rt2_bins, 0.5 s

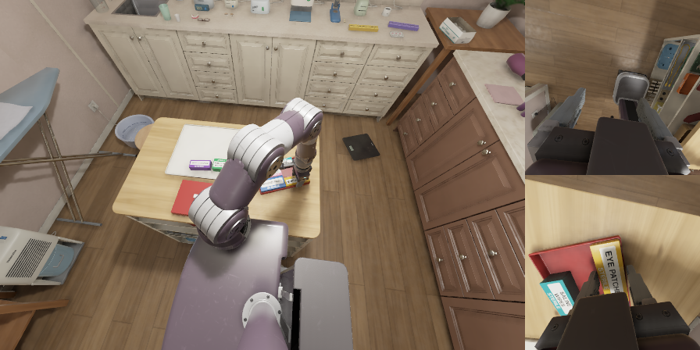R -164 -515 38, -1 -1 -100, -35 94 -1, 51. L 399 299 244, 0 0 -100, 0 -100 0, 94. Base. Head -83 62. Camera -52 -66 885, 6 -47 -88, -99 -12 0

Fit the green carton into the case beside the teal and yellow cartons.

0 130 128 140 128 128 127 117 128 128 128 128 128 128 0 128 128 128 128 128
